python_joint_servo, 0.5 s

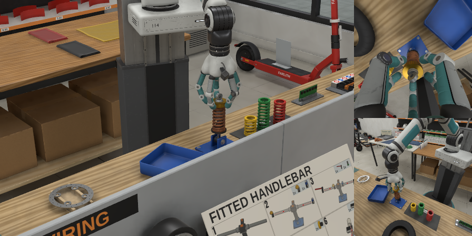R joints 0 47 78 0 55 156, 700 0 166, 0 0 -100, -91 -41 0, 56, tips 0 -36 146, 35 -12 147, 21 29 146, -22 30 146, -35 -12 146. Torso joints 818. Camera 2231 -593 878, -87 26 -42, 30 95 -2
arm.servo_j([0.003, 0.817, 1.363, 0.003, 0.962, 2.714])
arm.gripper.move(0.056)
arm.move_thumb(0.000, -0.036, 0.146)
arm.move_index(0.035, -0.012, 0.147)
arm.move_middle(0.021, 0.029, 0.146)
arm.move_ring(-0.022, 0.030, 0.146)
arm.move_little(-0.035, -0.012, 0.146)
torso.move(0.818)

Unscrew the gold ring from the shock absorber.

arm.gripper.move(0.043)
arm.move_thumb(0.000, -0.029, 0.146)
arm.move_index(0.026, -0.008, 0.147)
arm.move_middle(0.018, 0.025, 0.146)
arm.move_ring(-0.018, 0.024, 0.146)
arm.move_little(-0.028, -0.009, 0.146)
